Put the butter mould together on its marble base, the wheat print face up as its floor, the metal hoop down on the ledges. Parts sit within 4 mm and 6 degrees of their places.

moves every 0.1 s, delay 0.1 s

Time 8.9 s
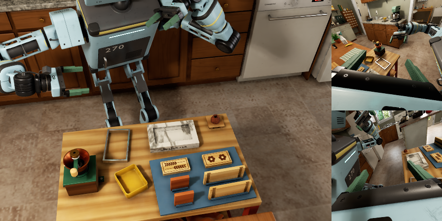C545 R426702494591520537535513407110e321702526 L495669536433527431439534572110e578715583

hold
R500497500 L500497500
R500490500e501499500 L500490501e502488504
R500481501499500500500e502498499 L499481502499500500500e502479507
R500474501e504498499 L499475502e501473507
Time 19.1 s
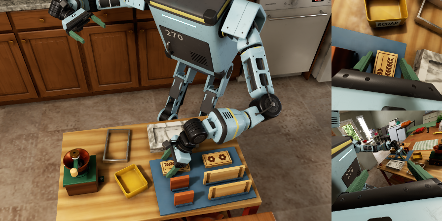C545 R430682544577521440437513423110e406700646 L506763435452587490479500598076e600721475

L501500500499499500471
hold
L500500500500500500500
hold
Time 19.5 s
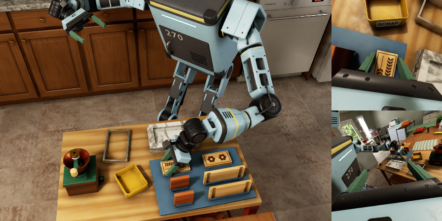C545 R430682544577521440437513423110e406700646 L506764435452587489478501598058e601721475

hold
hold
L500492500
L500482502
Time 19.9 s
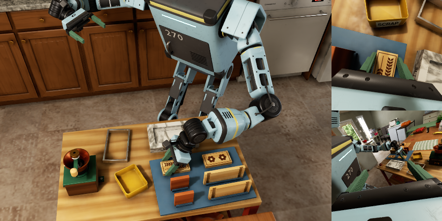C545 R430682544577521440437513423110e406700646 L506763435452587489479500598057e601720475

L500471507500501500500
L501466516
L501471530500502500500
L502482543501503500500
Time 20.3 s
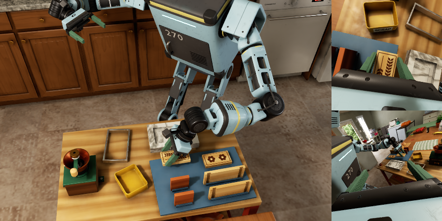C545 R430682544577521440437513423110e406700646 L506751440452587489480501598057e602717473

L502492550501503500500
L502497551500503500500
L501500552500503500500
L501501550501503500500
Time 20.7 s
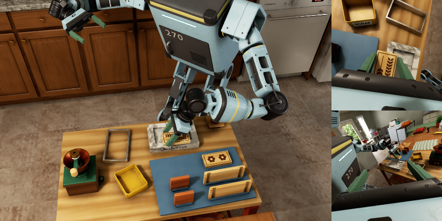C545 R430682544577521440437513423110e407700646 L507748461451587492484501599057e606718475

L501509542501503500500
L501517530
L501520517
L500517505
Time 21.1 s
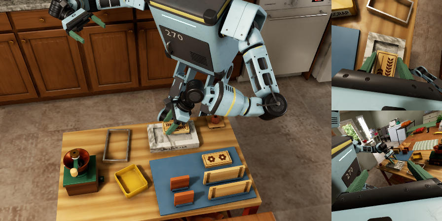C545 R430682544577521440437513423110e406700646 L507752477451587494487500599057e607722478

L500510500
hold
hold
hold
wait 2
